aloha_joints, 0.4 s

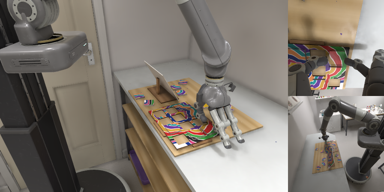R joints -3 60 -10 91 6 34 42, 647 -61 897, 2 -4 -100, 43 -90 5, 45, tips 0 -35 158, 30 119 162, 0 34 161, -30 123 158. Torso joints 944. Base. Camera 444 -673 1369, -6 87 -48, 100 5 -4
[-0.051, 1.043, -0.183, 1.587, 0.096, 0.587, 0.725, 0.30, 0.000, -0.035, 0.158, 0.030, 0.119, 0.162, 0.000, 0.034, 0.161, -0.030, 0.123, 0.158, 0.944, 0.000, 0.000, 0.000]

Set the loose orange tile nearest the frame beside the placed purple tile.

[-0.088, 1.097, -0.076, 1.376, -0.116, 0.744, 0.379, 0.31, 0.000, -0.036, 0.158, 0.030, 0.122, 0.159, 0.000, 0.034, 0.161, -0.030, 0.124, 0.158, 0.944, 0.000, 0.000, 0.000]
